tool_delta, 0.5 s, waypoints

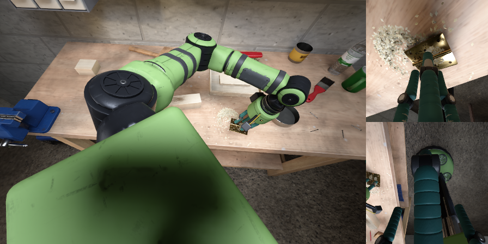R 378 270 6, 0 100 0, 52 0 -85, 102. L 241 513 266, -22 97 9, 91 24 -35, 30. Camera 549, 0 88 47, 100 0 0

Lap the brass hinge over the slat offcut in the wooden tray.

R500500500500500500501 L501509518507500499500
